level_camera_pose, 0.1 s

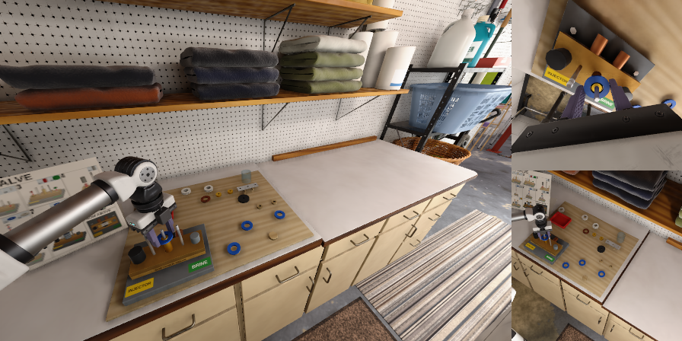R -278 429 342, 0 100 0, 37 0 93, 45. Base. Camera 556, 0 51 86, 100 0 0
R431607335500600500537500593045 B500500500

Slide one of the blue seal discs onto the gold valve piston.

R431612335500600500537500593031
